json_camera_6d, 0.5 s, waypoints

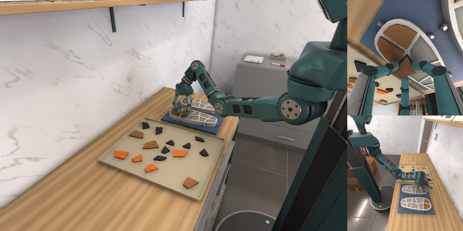R 60 -25 1133, 2 96 27, 99 1 -13, 36, tips 0 -26 152, 23 13 152, -23 14 152. Base. Camera 622, 1 -86 -51
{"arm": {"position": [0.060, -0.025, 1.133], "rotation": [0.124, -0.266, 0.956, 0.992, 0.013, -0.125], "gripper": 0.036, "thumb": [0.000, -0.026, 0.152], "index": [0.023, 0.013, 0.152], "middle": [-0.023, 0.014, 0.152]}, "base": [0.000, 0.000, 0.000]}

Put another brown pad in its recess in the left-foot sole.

{"arm": {"position": [0.059, -0.023, 1.138], "rotation": [0.125, -0.267, 0.956, 0.992, 0.013, -0.126], "gripper": 0.035, "thumb": [0.000, -0.024, 0.152], "index": [0.023, 0.012, 0.152], "middle": [-0.023, 0.013, 0.152]}, "base": [0.000, 0.000, 0.000]}
